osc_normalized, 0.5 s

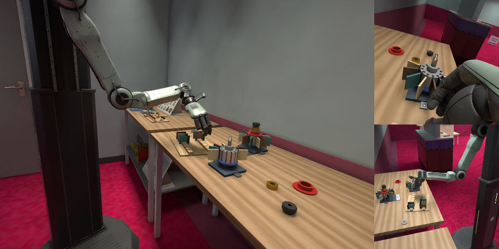R 401 481 120, 30 20 -93, 81 -57 14, 13, tips 19 40 149, 30 72 150, 9 72 149, -13 48 79. Base. Camera 923 -235 372, -66 71 -24, 73 69 6

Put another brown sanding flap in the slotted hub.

[-0.529, 0.443, -0.094, 0.000, -0.007, 0.081, 0.76, 0.000, 0.000, 0.000, 0.000, 0.000, 0.000, 0.000, 0.000, 0.000, 0.000, 0.000, 0.000, 0.000, 0.000, 0.000]
